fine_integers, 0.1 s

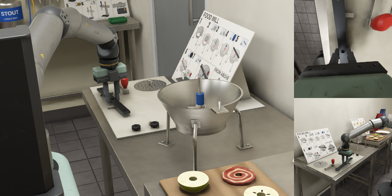R 659 -339 810, 0 0 -100, 13 -99 0, 26. Base. Camera -955 -29 1434, 90 -24 -36, -29 -96 -7
65946,-33923,81043,-31343,-2019,-18,2570,0,0,0

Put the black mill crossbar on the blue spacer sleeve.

64274,-34356,84143,-31348,-2025,-27,0,-15,-1,0
